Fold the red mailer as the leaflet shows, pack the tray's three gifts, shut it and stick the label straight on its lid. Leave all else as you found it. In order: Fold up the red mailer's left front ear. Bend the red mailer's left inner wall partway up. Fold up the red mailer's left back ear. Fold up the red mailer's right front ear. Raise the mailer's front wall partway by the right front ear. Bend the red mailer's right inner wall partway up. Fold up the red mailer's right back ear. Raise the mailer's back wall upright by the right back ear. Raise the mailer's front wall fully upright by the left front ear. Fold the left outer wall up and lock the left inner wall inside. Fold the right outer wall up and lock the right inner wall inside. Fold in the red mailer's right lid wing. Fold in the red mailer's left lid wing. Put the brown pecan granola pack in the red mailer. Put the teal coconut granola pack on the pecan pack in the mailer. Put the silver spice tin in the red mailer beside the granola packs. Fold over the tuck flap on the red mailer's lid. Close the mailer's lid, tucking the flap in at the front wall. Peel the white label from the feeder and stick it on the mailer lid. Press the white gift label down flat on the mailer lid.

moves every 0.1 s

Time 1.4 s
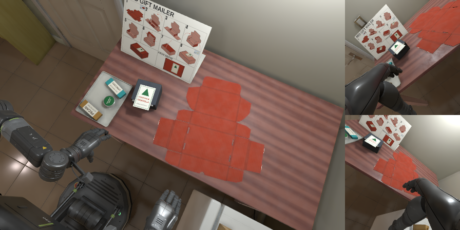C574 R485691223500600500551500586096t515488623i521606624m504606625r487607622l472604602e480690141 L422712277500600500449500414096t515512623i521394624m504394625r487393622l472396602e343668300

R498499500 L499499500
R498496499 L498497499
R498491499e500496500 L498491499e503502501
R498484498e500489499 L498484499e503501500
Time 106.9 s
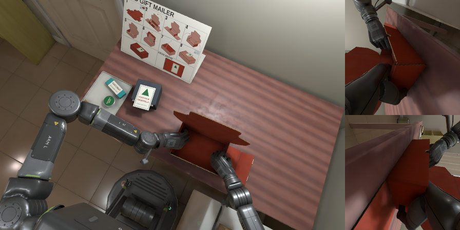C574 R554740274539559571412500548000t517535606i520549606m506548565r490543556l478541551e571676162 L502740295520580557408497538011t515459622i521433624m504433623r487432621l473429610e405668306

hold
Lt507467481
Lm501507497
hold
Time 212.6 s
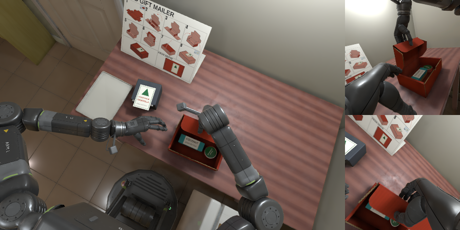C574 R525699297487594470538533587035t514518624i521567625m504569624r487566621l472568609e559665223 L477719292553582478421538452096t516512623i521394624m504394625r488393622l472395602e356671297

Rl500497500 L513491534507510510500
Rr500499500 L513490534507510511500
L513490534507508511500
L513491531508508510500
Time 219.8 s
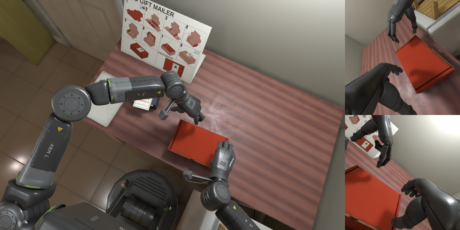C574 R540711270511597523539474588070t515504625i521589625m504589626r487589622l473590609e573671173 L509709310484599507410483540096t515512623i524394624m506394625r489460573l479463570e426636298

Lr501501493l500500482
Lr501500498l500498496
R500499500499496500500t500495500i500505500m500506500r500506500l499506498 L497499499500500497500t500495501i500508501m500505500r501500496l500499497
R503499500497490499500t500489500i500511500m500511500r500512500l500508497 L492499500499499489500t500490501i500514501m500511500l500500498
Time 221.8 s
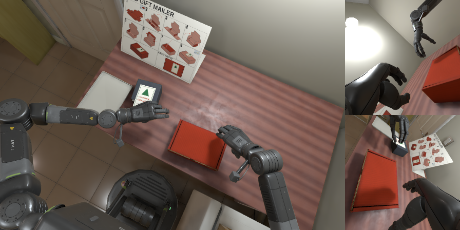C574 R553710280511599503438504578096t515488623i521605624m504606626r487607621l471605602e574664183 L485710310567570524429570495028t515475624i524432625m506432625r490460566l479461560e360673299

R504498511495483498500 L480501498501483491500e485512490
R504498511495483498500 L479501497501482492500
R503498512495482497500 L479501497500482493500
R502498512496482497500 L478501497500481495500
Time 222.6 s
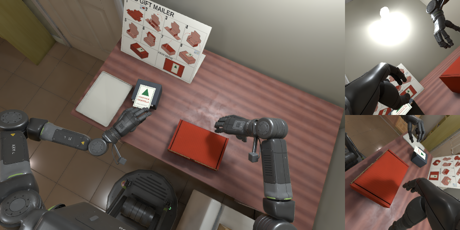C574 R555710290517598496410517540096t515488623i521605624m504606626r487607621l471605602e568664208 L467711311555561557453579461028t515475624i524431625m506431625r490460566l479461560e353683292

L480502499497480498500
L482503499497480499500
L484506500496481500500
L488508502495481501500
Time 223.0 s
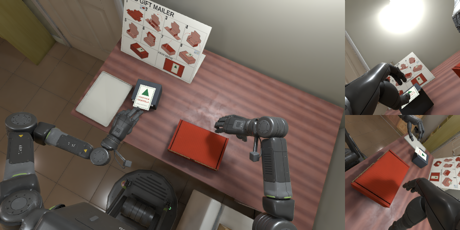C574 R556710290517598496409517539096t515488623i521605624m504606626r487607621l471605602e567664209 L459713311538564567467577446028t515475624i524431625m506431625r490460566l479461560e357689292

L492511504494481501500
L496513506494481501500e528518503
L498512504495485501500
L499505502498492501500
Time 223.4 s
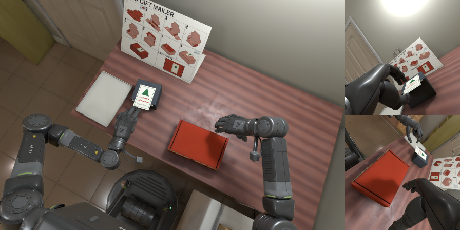C574 R556710290517598496410517539096t515488623i521605624m504606626r487607621l471605602e567664209 L457718313522569569479572434028t515475624i524431625m506431625r490460566l479461560e367696292

hold
R498498499 L498499499
hold
hold
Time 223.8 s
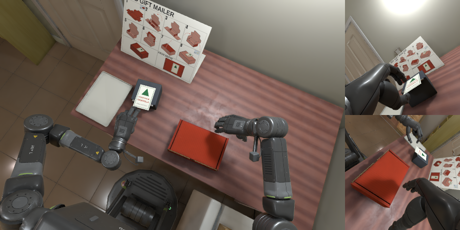C574 R556710290517598496410517539096t515488623i521605624m504606626r487607621l471605602e567664209 L456719313520570569480572433028t515475624i524431625m506431625r490460566l479461560e368697292

hold
L500499500
L500499500
L500499500
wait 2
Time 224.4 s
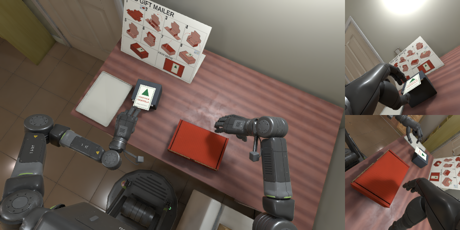C574 R556710290517598496410517539096t515488623i521605624m504606626r487607621l471605602e567664209 L457719314520570569480572433028t515475624i524431625m506431625r490460566l479461560e368697292

L500509503501500499500
L502518507502499499500
L503518512
L504512516
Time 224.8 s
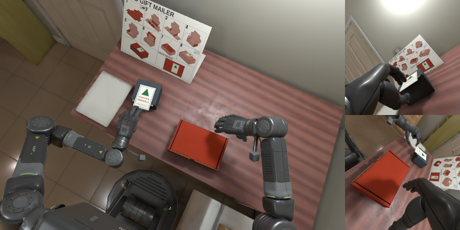C574 R556710290517598496410517539096t515488623i521605624m504606626r487607621l471605602e567664209 L458725317520568570481573435028t515475624i524431625m506431625r490460566l479461560e368699291

L504505518e502495504
L505501519e503493506
L504499517
L503499512
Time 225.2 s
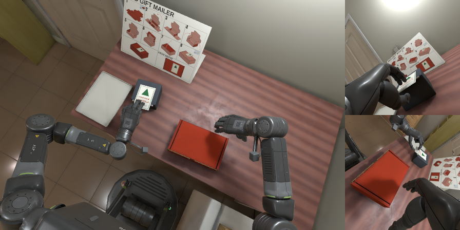C574 R556710290517598496410517539096t515488623i521605624m504606626r487607621l471605602e567664209 L460726325520568570481573434028t515475624i524431625m506431625r490460566l479461560e369697293

L501498505
hold
hold
L499499500t500498500i500501500m500502500
L499499500t500496500i500503500m500505500
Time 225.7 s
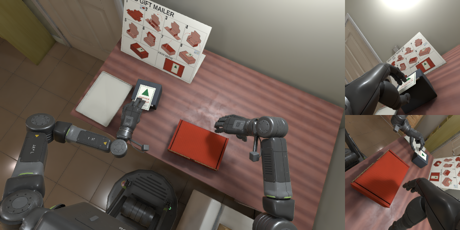C574 R556710290517598496410517539096t515488623i521605624m504606626r487607621l471605602e567664209 L460726326520568570481573434028t515475624i524432625m506432625r490460566l479461560e369697293

hold
Lt500497500i500503500m500505500
Lt500497500i500503500m500505500
Lt500497500i500503500m500505500
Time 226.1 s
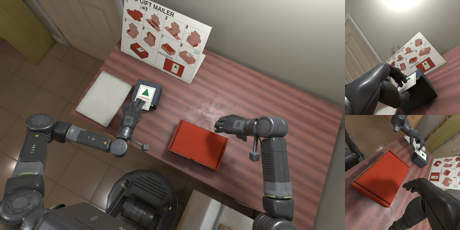C574 R556710290517598496410517539096t515488623i521605624m504606626r487607621l471605602e567664209 L460726326520568570481573434018t515470624i524436625m506439625r490460566l479461560e369696293

Lt500497500i500504500m500505500
Lt500497500i500504500m500505500
Lt500497500i500504500m500505500
Lt499497500i500504500m500505500
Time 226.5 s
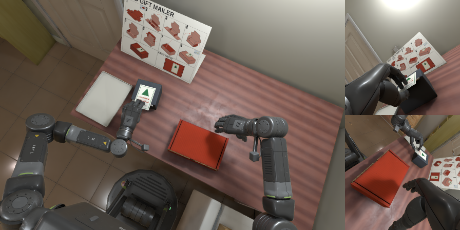C574 R556710290517598496410517539096t515488623i521605624m504606626r487607621l471605602e567664209 L460726326520568570481573434010t516467624i524440625m506444626r490460566l479461560e369696293

Lt499496500i500504500m500500499
Lt499499500i500504500m500500499
Li500504500
Lt500501500i500504500
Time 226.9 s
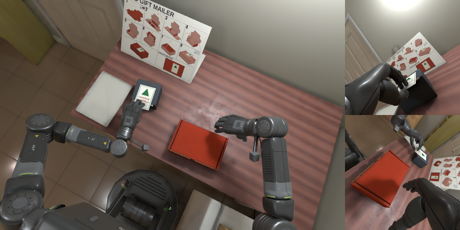C574 R556710290517598496410517539096t515488623i521605624m504606626r487607621l471605602e567664209 L460726326520568570481573434007t515467625i524445625m506444625r490460566l479461560e369697293

Lt500498500i500502500
Lt501491498i499501499m500503499r500500499l500500499
Lt501484495i498504498m499506497r500500497l500500498
Lt502481493i498507497m499508496l501500497
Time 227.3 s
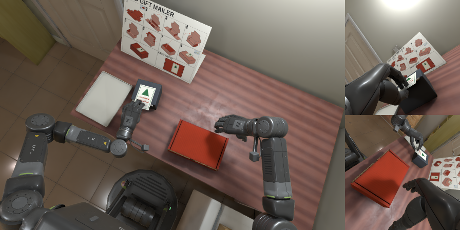C574 R555710290517598496410517539096t515488623i521605624m504606626r487607621l471605602e567664209 L460726326521568570481573435004t515464624i523446625m506444625r490460565l479461559e369696293

Lt501490497i499504499m500505498r500500497
Lt501494498i499505498m500506497r500500497l501500497
Lt501494498i499506497m500507497r500500497
Lt501492497i499507497r500500497l500500498
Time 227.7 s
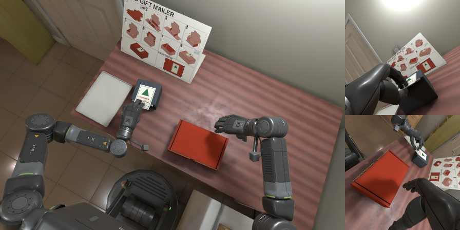C574 R556710290517598496410517539096t515488623i521605624m504606626r487607621l471605602e567664209 L460726326521568571481574435001t515461623i523446625m507444625r490460561l479461555e369696293

Lt501490497l500499498
Lt501489497m499508497r500499498
R500499499 L500494500497501501500t501488496i498507497m499508496r500499498l500499498
R501499498 L500481501493500502500i498508497m499509496
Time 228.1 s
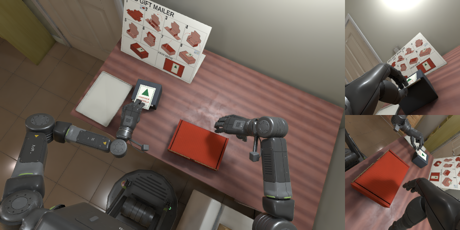C574 R556710290517598496410517539096t515488623i521605624m504606626r487607621l471605602e567664209 L460725326520569570481573434000t515459623i524446625m506445625r491459559l479460553e369696293

R502500497 L500468502489500503500i498509497r499499498l500499499e499480510
R502500495 L499460500488500504500l500499499e500475512
R502500494 L499457500488500504500e501474513
R502500495e502497496 L500457501487500503500r500499499l500499499e504474512
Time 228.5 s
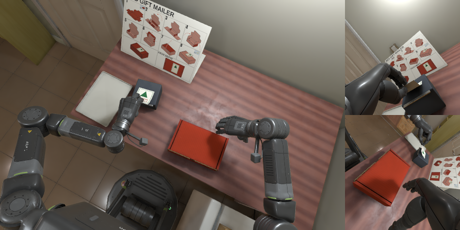C574 R557710288517598496410517539096t515488623i521605624m504606626r487607621l471605602e568664208 L460711327516580558478560423000t515458622i523448625m506447624r490458557l478459551e369687298

R503500495 L505459499487501503500e510476512
R504500495 L512463493489502503500e519480512
R504502494 L524473483493503502500e533489511
R504501494 L536486474498503501500e545499509
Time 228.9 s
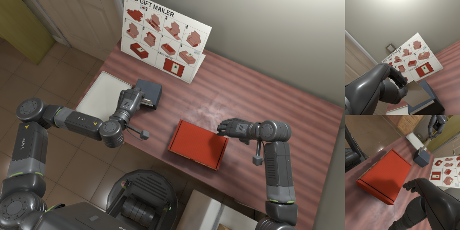C574 R558711286517598496410517539096t515488623i521605624m504606626r487607621l471605602e569664206 L465696324514588545474547416000t515458622i523448625m506447624r490458556l478458551e377679302

R505501493 L544495468501504500500e552504506
R505501493 L545499466502505499500e554505501
R505501493 L545499466502505499500e553505498
R504500493 L544500467502505499500e552505494
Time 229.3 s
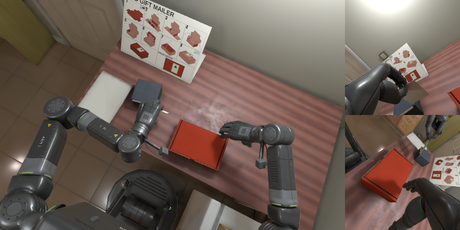C574 R561712284517599496410517539096t515488623i521605624m504606626r487607621l471605602e570664203 L485695310518587545468549419000t515458622i523448625m506447624r490458556l478458551e399681303

R503501494 L544502466505504498500e552504491
R503501494 L544503465510502496500e554505486
R503501495 L543505465514501494500e553506481
R502500495 L543507465516500493500e552506477
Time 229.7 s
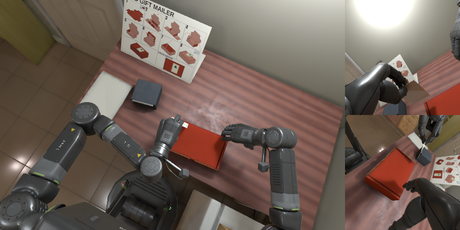C574 R563713282517598496410517539096t515488623i521605624m504606626r487607621l471605602e570664201 L504697296523580555468560427000t515458622i523448625m506447624r490458556l478458551e421683297

R502500495 L542510466516500493500e548514471
R502500496 L542514466516500493500e542528463
R501500496 L539516468515501493500e533535459
R501499497 L532515473513501494500e524533460
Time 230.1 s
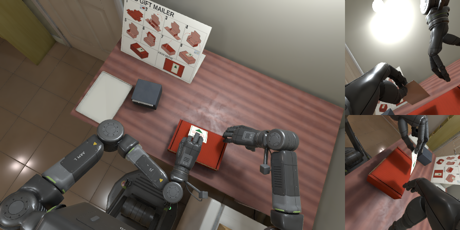C574 R564713280517599496410517539096t515488623i521605624m504606626r487607621l471605602e571664200 L522702282530563572475578442000t515458622i523448625m506447624r490458556l478458551e439692283

R500499498 L520510482509500496500e514523471
R499499499 L509504492
L501500499
L498498501500501499500
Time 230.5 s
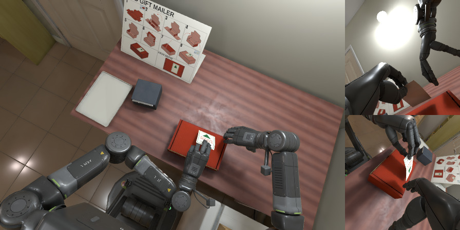C574 R565713279517599496410517539096t515488623i521605624m504606626r487607621l471605602e571664199 L528704278532556576478583449000t515458622i523448625m506447624r490458556l478458551e443698275

L498499500
hold
hold
Lt501492497i498508496r500499499
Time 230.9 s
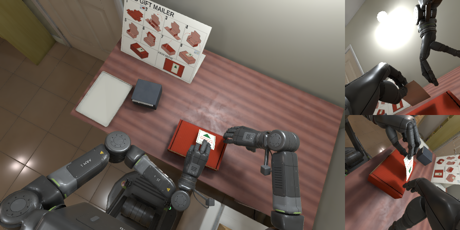C574 R565713279517599496410517539096t515488623i521605624m504606626r487607621l471605602e571664199 L528704278533556576478583449000t515458622i523448625m506447624r490458556l478458551e442698275

L498499499
hold
hold
L498499500
hold
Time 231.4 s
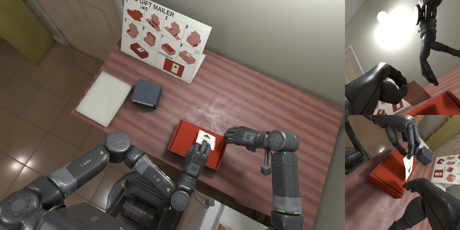C574 R565713279517599496410517539096t515488623i521605624m504606626r487607621l471605602e571664199 L528704278533556576478583449000t515459623i523449624m506447624r490457556l478458551e442698276

hold
L499506500500498500500e500509492
L499513501500496500500e499517485
L497516496499497501500e497521482
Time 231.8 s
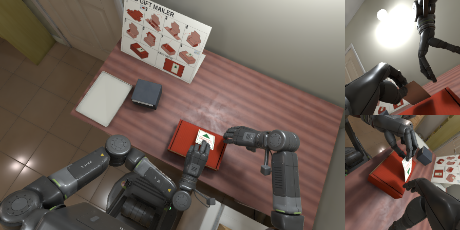C574 R565713279517599496410517539096t515488623i521605624m504606626r487607621l471605602e571664199 L528708278530556577479583448000t515459623i523449624m506447624r490457556l478458551e442702273

L495514492498499501500e495521483
L495513489498500500500e494521483
R497499500 L494514489498500500500e494520483
R490500501 L495514490497500501500e494519482
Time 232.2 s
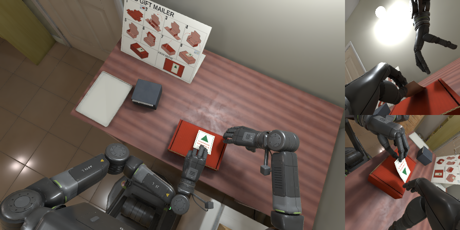C574 R564714279517599496410517539096t515488623i521605624m504606626r487607621l471605602e571664199 L526715274529559575479581445000t515459623i523449624m506447624r490457556l478458551e439711266

R481502503 L496513492496500502500e494517482
R472505505 L496512493496500502500
R468506506 L496511495496500501500
R470506505 L497509497495500501500
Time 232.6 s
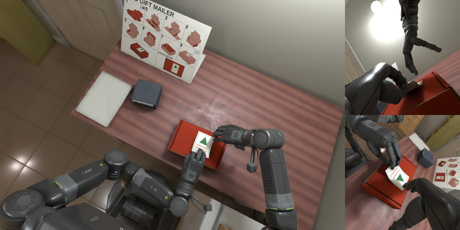C574 R553716282517598496410517539096t515488623i521605624m504606626r487607621l471605602e570666201 L525720271528564572477577440000t515459623i523449624m506447624r490457556l478458551e437716261

R476504504 L498506499495500501500
R486502502 L499502499497500501500
L499500499
hold
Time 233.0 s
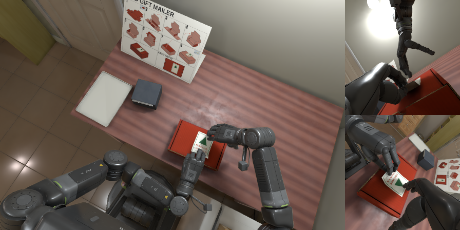C574 R549717283517598496410517539096t515488623i521605624m504606626r487607621l471605602e570667202 L525722271527567569476574437000t515459623i523449624m506447624r490457556l478458551e436717260

hold
R493507500
R488515502
R490515501
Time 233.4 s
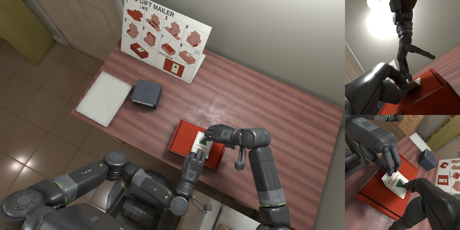C574 R546721283517599496410517539096t515488623i521605624m504606626r487607621l471605602e569668203 L525722271527567569476574437000t515459623i523449624m506447624r490457556l478458551e436717260

R495511500
R498508500
R499508499
hold
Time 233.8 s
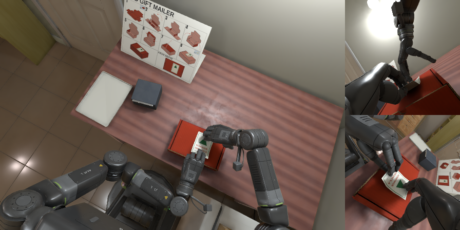C574 R545723284516599498409515539096t515488623i521605624m504605625r487607621l471605602e569670203 L525721271527567569476574438000t515459623i523448624m506448624r490457556l478458551e436716260

R500507499m499502500 Lt501493498i498506498m500505497
Rm499503500 Lt500498499i499502499m500502499
Rm499503501 Lt500501500i500499500m500499500
Lt500501500m500498500
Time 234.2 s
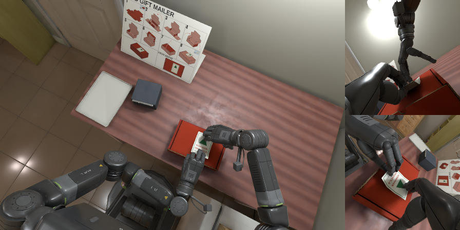C574 R545723284515599498409514539096t515488623i521605624m504605625r487607621l471605602e569670202 L525721271527567569476574438000t515460623i523447624m506447624r490457556l478458551e436717260

Rm499504501 Lt500502500i501498500m500498500
Rm499504501 Lt500503500i500497500m500497500
Lt500507500i500493500m500493500r500501501l500501501
Rm499505501 Lt500516501i500487501m500487501r500501502
